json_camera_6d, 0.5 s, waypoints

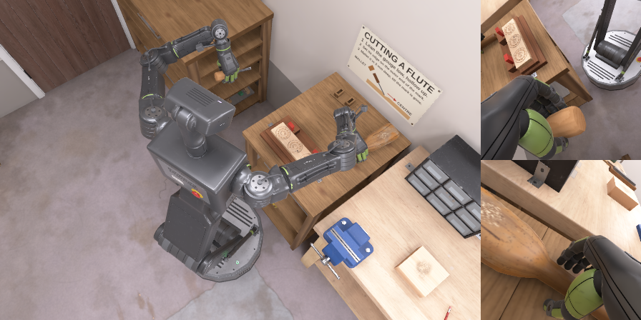R 516 -37 1551, 14 39 91, 56 73 -40, 56, tips 15 11 124, 21 82 125, 4 82 125, -12 83 122, -28 85 109. L -79 -367 1523, -22 24 95, -56 -83 8, 31, tips 2 -21 123, 22 -65 125, 4 -68 125, -12 -69 122, -27 -65 109. Base. Camera 2278, -2 -42 -91
{"right": {"position": [0.516, -0.037, 1.551], "rotation": [0.819, -0.563, 0.115, 0.557, 0.727, -0.401], "gripper": 0.056, "thumb": [0.015, 0.011, 0.124], "index": [0.021, 0.082, 0.125], "middle": [0.004, 0.082, 0.125], "ring": [-0.012, 0.083, 0.122], "little": [-0.028, 0.085, 0.109]}, "left": {"position": [-0.079, -0.367, 1.523], "rotation": [-0.801, 0.508, -0.317, -0.556, -0.828, 0.076], "gripper": 0.031, "thumb": [0.002, -0.021, 0.123], "index": [0.022, -0.065, 0.125], "middle": [0.004, -0.068, 0.125], "ring": [-0.012, -0.069, 0.122], "little": [-0.027, -0.065, 0.109]}, "base": [0.000, 0.000, 0.000]}

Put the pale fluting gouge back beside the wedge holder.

{"right": {"position": [0.473, -0.107, 1.438], "rotation": [0.368, -0.908, 0.200, 0.874, 0.264, -0.409], "gripper": 0.056, "thumb": [0.015, 0.011, 0.124], "index": [0.021, 0.082, 0.125], "middle": [0.004, 0.082, 0.125], "ring": [-0.012, 0.083, 0.122], "little": [-0.028, 0.085, 0.109]}, "left": {"position": [-0.079, -0.367, 1.523], "rotation": [-0.801, 0.509, -0.315, -0.556, -0.828, 0.075], "gripper": 0.016, "thumb": [0.012, -0.059, 0.111], "index": [0.021, -0.048, 0.119], "middle": [0.004, -0.054, 0.119], "ring": [-0.011, -0.065, 0.121], "little": [-0.027, -0.065, 0.109]}, "base": [0.000, 0.000, 0.000]}
